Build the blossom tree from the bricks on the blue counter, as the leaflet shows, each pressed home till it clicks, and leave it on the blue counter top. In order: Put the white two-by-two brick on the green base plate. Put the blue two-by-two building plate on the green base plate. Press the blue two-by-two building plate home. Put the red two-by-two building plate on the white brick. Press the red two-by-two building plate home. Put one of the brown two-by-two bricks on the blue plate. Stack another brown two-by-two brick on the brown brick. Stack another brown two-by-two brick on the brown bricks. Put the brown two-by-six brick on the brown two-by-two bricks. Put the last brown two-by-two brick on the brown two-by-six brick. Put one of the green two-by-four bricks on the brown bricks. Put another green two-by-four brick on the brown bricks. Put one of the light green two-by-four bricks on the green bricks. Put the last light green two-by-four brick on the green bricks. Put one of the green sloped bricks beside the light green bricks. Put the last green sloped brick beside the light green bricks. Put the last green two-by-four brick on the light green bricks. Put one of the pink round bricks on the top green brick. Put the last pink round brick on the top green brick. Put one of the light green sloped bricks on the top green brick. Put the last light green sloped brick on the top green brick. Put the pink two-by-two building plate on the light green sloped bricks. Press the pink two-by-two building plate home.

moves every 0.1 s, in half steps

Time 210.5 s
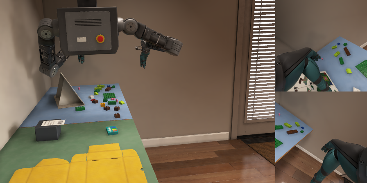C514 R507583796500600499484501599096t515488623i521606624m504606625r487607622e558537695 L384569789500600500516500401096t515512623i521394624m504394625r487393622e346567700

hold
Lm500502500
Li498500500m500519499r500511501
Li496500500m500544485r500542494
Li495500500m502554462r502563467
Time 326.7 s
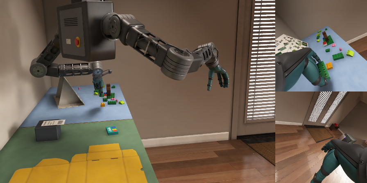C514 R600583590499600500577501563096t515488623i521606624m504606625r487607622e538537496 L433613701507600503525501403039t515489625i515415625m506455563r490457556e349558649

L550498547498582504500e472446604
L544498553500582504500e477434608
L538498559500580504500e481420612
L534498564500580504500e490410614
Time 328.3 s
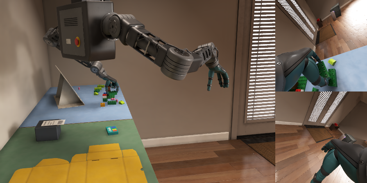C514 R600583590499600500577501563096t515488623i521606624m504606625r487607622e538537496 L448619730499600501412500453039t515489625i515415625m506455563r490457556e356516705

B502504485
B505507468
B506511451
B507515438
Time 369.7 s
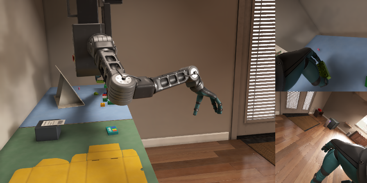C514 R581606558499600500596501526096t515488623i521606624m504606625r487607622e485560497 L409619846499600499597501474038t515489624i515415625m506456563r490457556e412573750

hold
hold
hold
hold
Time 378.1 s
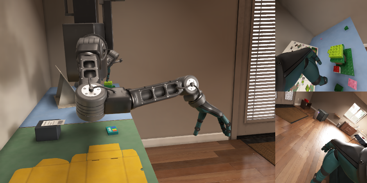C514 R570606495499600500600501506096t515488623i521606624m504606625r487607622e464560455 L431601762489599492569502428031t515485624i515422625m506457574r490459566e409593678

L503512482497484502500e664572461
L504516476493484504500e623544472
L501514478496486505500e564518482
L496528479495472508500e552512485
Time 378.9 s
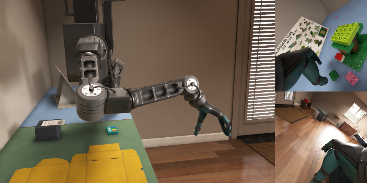C514 R571606495499600500600501506096t515488623i521606624m504606625r487607622e464560455 L432621752492597477597502475031t515485624i515421625m506457574r490459566e453604670

L500574496493466504500e579486503
L499546498497486502500e545490501
L499522498
L500506500
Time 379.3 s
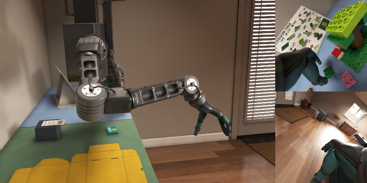C514 R571606495499600500600501506096t515488623i521606624m504606625r487607622e464560455 L432629751494596473599502485031t515485624i515421625m506457574r490459566e465602671

hold
hold
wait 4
L499500503
hold
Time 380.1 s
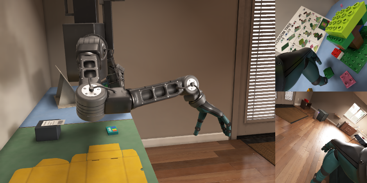C514 R571606495499600500600501506096t515488623i521606624m504606625r487607622e464560455 L432629752494596474599502485031t515485624i515421625m506457574r490459566e464602671

hold
hold
L500508493e509500492
L500518488e518498487
L499526487e528496485
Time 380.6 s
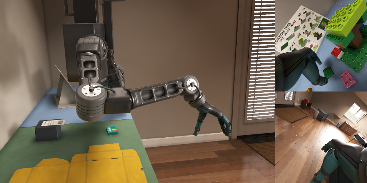C514 R571606495499600500600501506096t515488623i521606624m504606625r487607622e464560455 L432630751494596474599502485031t515485624i515421625m506457574r490459566e466602670

L499528491498498501500t500494500i500505500e532492490
L500526496e523494495
L500520500t500494500i500505500
L499514498t500496500i500505500
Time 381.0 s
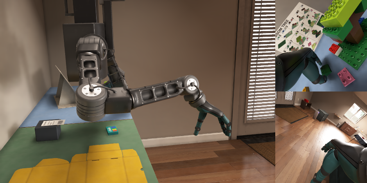C514 R571606495499600500600501506096t515488623i521606624m504606625r487607622e464560455 L431635749494596473599502486024t515480624i515426625m506457574r490459566e470600669

L500508500t500496500i500505500
L500504500t500496500i500505500
Lt500496500i500505500
Lt500495500i500505500
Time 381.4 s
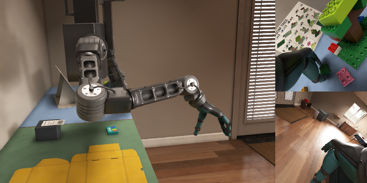C514 R571606495499600500600501506096t515488623i521606624m504606625r487607622e464560455 L431636749494596473599502486017t515476625i515431626m506457574r490459566e470601668

Lt500498499i500502499
Lt501492498i501507498m500500499r500500499
Lt501487497i502513497m500500497r500500497
Lt501486497i502514497
Lt501486496m500500497r500500497
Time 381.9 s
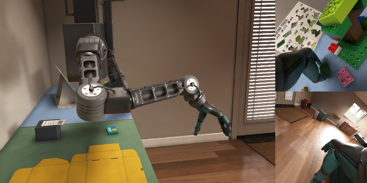C514 R571606495499600500600501506096t515488623i521606624m504606625r487607622e464560455 L431636749494596473599502486015t515474624i516433625m506457572r490459564e470601668

Lt501485496i501514496m500500497r500500497
L500488500m500500497
L500466500502500499500m500500497r500500497e526490505
L503434501508496498500e556476508
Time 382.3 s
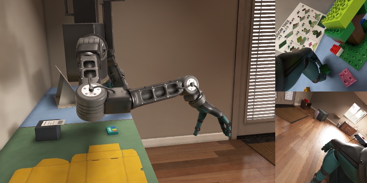C514 R570606495499600500600501506096t515488623i521606624m504606625r487607622e464560455 L431632749494596474599502486014t515474624i515433625m506456567r490459560e472600669

L511404498514492496500t501486497m500500497r500499497e584460512
L517386494521486496500e586454511
L527380491524484497500m500500497r500499498e589446507
L534388491525484499500e574450502
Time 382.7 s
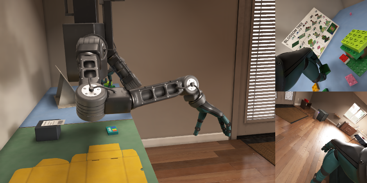C514 R570606495499600500600501506096t515488623i521606624m504606625r487607622e464560455 L435613749498599486600501494015t515474624i515433625m506456565r490458557e489591671

L541402491522486498500m500499498r500499499
L537428492516490500500
L529454494510494501500
L518478499505496501500
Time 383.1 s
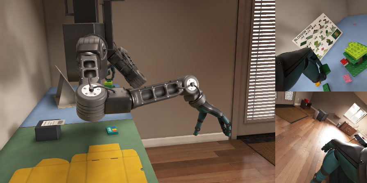C514 R571606495499600500600501506096t515488623i521606624m504606625r487607622e464560455 L442597748499600499600501501015t515474624i515433625m506456563r490457556e497585670

L509492499
L502500499
hold
hold
B499501500
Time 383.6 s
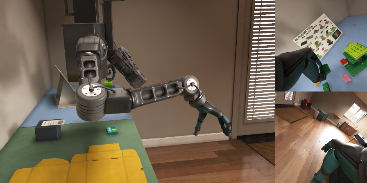C514 R571606495499600500600501506096t515488623i521606624m504606625r487607622e464560455 L443596748499600500600501502015t515474624i515433625m506455563r490457556e497585670

B499508500
B498520500
B496535500
B495549500
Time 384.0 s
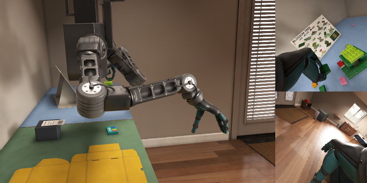C514 R569606503499600500600501506096t515488623i521606624m504606625r487607622e463560461 L441596757499600500600501502015t515474624i515433625m506455563r490457556e496585676

B494559500
B493564500
B493565500
B494562500
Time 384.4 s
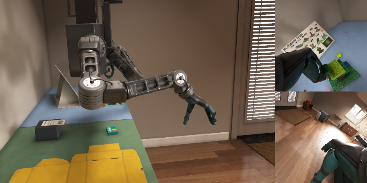C514 R565606529499600500600501506096t515488623i521606624m504606625r487607622e459560486 L437596783499600500600501502015t515474624i515433625m506455563r490457556e492585701

B494555500
B495544500
B497531500
B498516500
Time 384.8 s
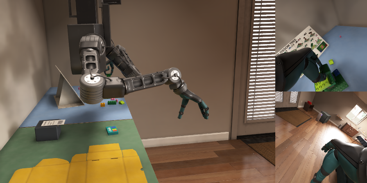C514 R562606546499600500600501506096t515488623i521606624m504606625r487607622e456560505 L434596800499600500600501502015t515474624i515433625m506455563r490457556e489585720

hold
hold
hold
hold
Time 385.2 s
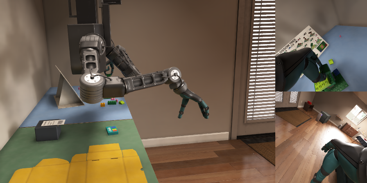C514 R562606546499600500600501506096t515488623i521606624m504606625r487607622e456560506 L435596799499600500600501502015t515474624i515433625m506455563r490457556e489585721

hold
hold
hold
hold
